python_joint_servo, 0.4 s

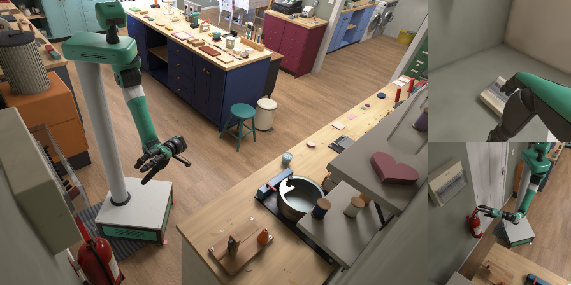R joints 49 28 109 -86 -55 31, 332 -629 463, -50 -83 -23, 12 -33 93, 119, tips 21 -14 152, 30 130 154, 6 130 155. Camera 581 -1273 1218, 0 75 -66, 99 7 8
arm.servo_j([0.850, 0.486, 1.902, -1.499, -0.962, 0.536])
arm.gripper.move(0.119)
arm.move_thumb(0.021, -0.014, 0.152)
arm.move_index(0.030, 0.130, 0.154)
arm.move_middle(0.006, 0.130, 0.155)

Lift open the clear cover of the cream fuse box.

arm.servo_j([1.019, 0.549, 1.674, -1.816, -0.870, 0.958])
